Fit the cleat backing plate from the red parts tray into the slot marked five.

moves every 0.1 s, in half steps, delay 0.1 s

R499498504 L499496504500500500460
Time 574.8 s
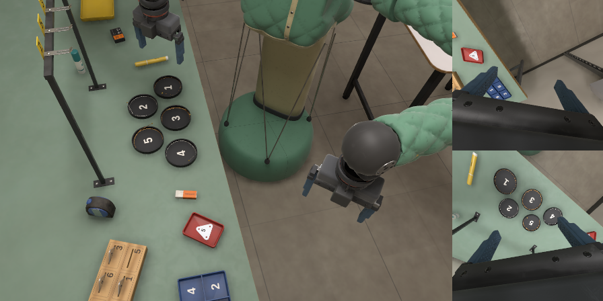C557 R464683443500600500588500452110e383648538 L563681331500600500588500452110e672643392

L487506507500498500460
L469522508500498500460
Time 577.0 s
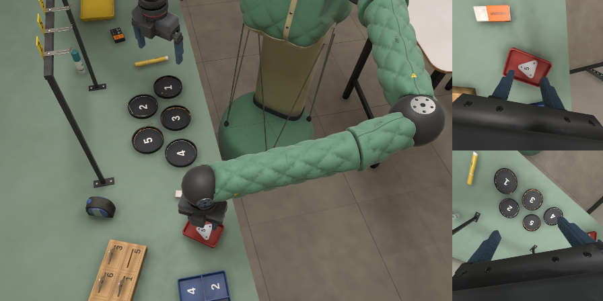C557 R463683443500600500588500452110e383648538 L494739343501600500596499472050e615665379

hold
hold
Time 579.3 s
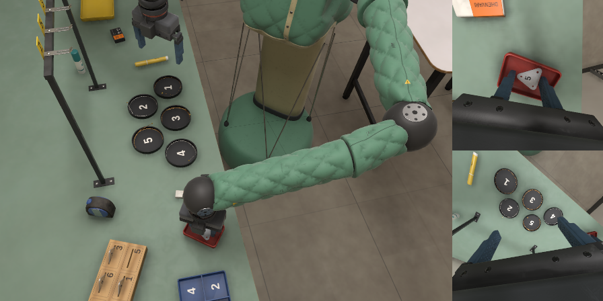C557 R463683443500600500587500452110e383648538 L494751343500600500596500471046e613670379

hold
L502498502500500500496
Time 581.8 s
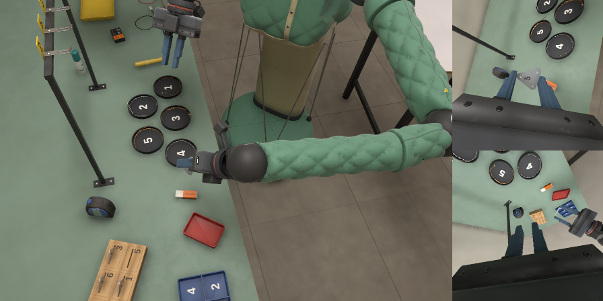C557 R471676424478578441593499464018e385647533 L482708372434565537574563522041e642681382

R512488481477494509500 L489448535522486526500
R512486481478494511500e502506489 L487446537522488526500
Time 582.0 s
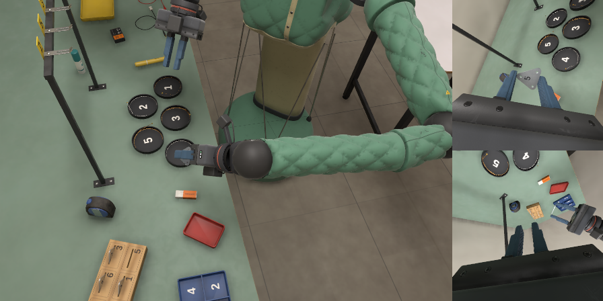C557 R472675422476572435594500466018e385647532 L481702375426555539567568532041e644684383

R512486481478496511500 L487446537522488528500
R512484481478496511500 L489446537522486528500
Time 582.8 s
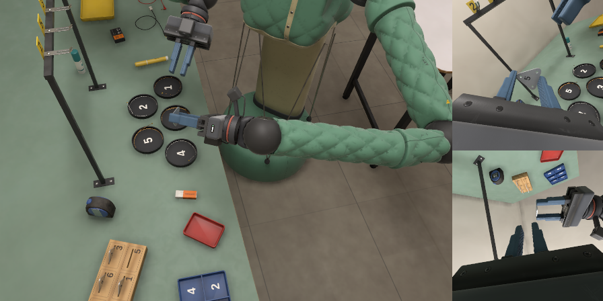C557 R477671413473545415596503472018e386651527 L476682389406513533532571562041e651697387

R498500453485496505500 L496466521514492518500
R493506455491498504500 L497480513
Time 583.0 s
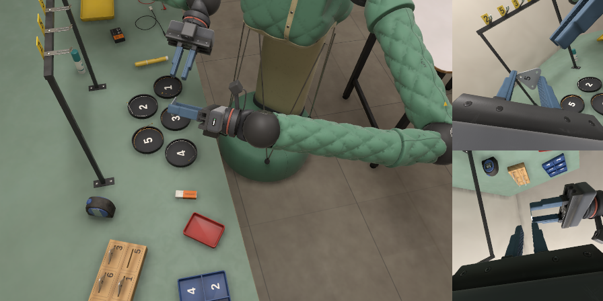C557 R478670408473536410596505473018e387653525 L475676392404500529521568570041e651700387

R492508463 L499492506503498504500
R492506473
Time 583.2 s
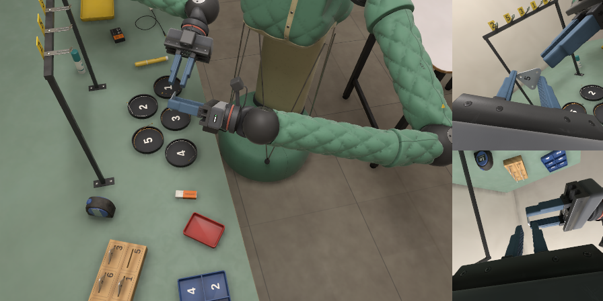C557 R477671403473532409596505474018e387655523 L474674394404496527517567573041e650702388

R494504481
R495504487
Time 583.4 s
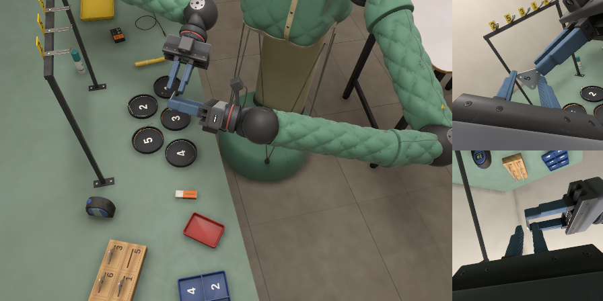C557 R476672399473532409596505474018e388655521 L474674394404495526516566573041e650703388

R496502489
R497500495 L499496504
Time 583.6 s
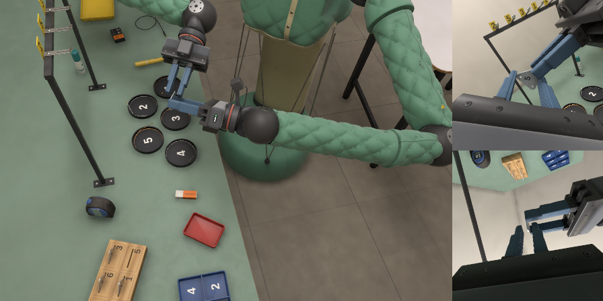C557 R476673398474532409596505474018e388656521 L475674394404495526516566573041e650703388

hold
hold
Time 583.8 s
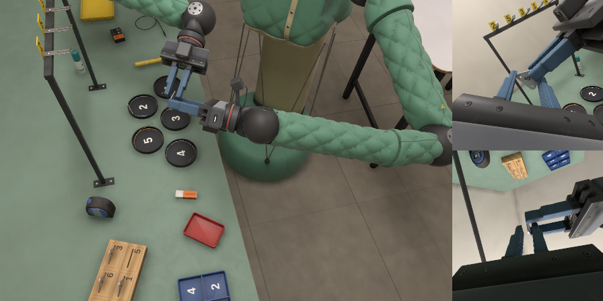C557 R475673396473532409596505474018e388656520 L474674394404495526517566573041e650703388

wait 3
R501494504 L499498504
hold
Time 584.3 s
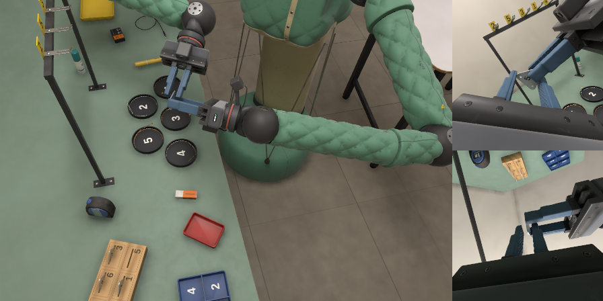C557 R475673396473532409596505474018e388656521 L474674394404495526517566573041e650703388

L499496504
hold
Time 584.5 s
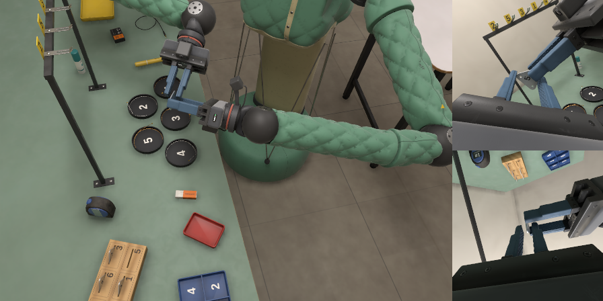C557 R475673396473532409596505474018e388656521 L474674394404495526517566573041e650703388

hold
R501496504498500500482
hold
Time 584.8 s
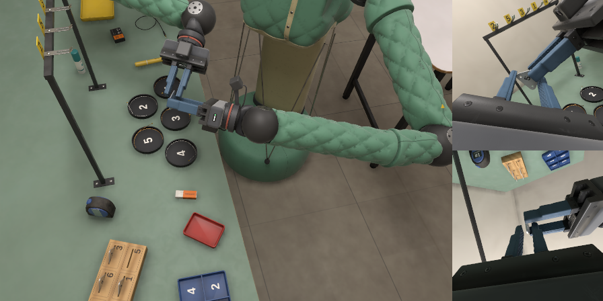C557 R475673396473532409596505474018e388656521 L474674394404495526517566573041e650702388

R500498502500500500500
hold
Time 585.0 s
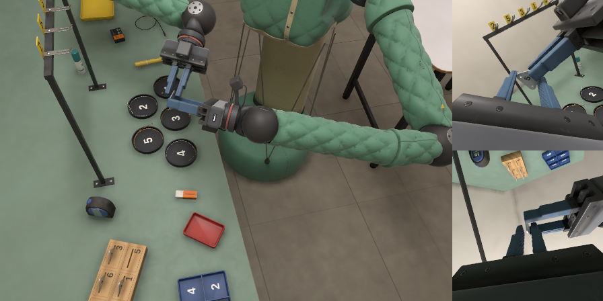C557 R475673397473531409596505474015e388656521 L474674394404495526517566573041e650702388

hold
hold
L499496504498500500510
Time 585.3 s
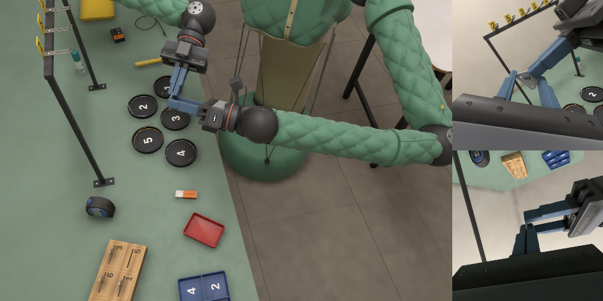C557 R475673397473531409596505474001e388656521 L474674394404495526516566573041e650703388

L499496504498500500509
hold
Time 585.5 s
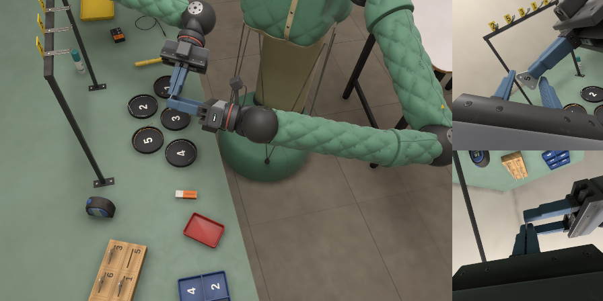C557 R475673397473531409596505474001e388656521 L474674394404495526516567573052e650703388

hold
L506498501500502498500
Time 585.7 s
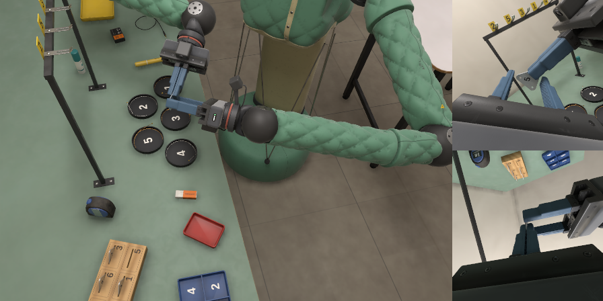C557 R475673396473531409596505474001e388656521 L474674394404495526516567573050e650702388

L514498499497506495500
R503496504 L518496496494510489500
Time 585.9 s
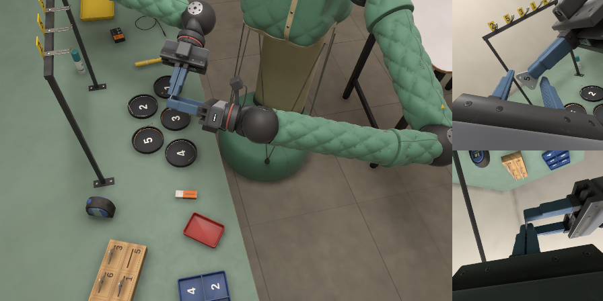C557 R475673396473531409596505474001e388656521 L475674394404496527518567572050e650702388

L510494498490516482500
L502494500489522476500
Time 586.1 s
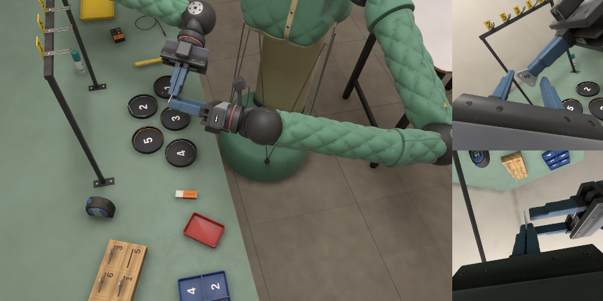C557 R475673397473531409596505474001e388656521 L477674393405501532524568570050e651701388

L498494502486524474500
R498498502 L498494500486524474500
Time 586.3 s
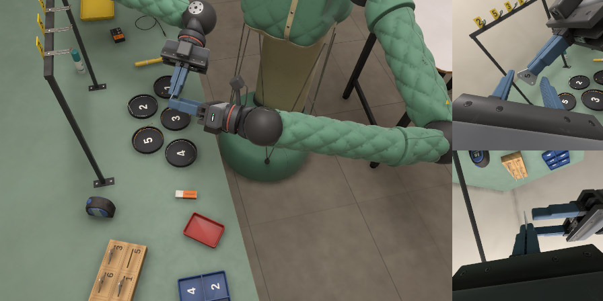C557 R475673397473531409596505474001e388656521 L477674393409511539536568564050e650696386

L500492500486524474500e453448481
L498494502486524474500
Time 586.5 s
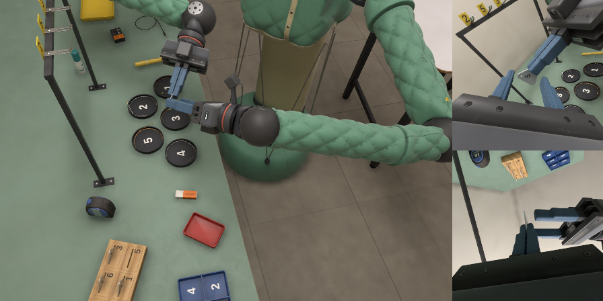C557 R475673396473531409596505474001e388656521 L476673393414522546548567557050e646691384

L498494502485524475500
L498496500485524475500
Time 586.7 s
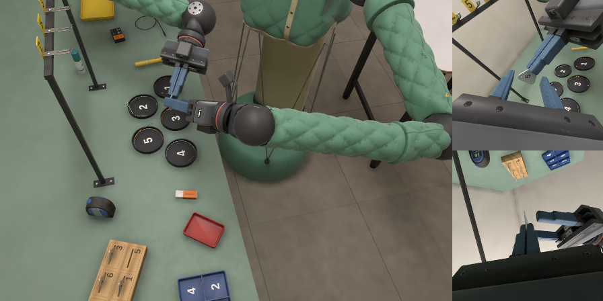C557 R475673396473531409596505474001e388656521 L476673393421532553559564549050e643685383

L498492500486522474500
L498494500486522474500
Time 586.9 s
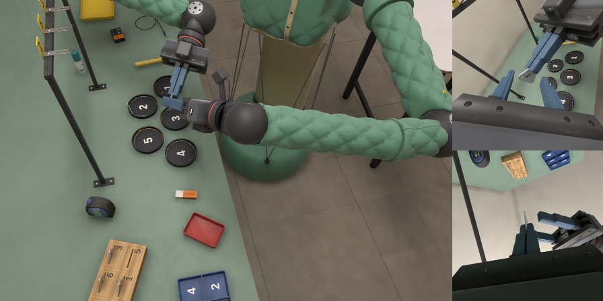C557 R475673397473531409596505474001e388656521 L476673392429541557568561540050e638680381

L498494502486524474500
L498496502484524473500
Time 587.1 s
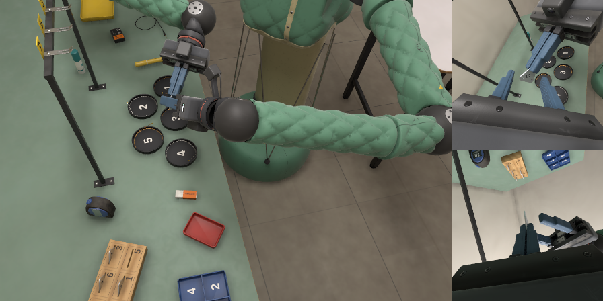C557 R475673397473531409596505474001e388656521 L476673392438550561577556532050e632675380

L496496503484524473500
L496494503486524474483
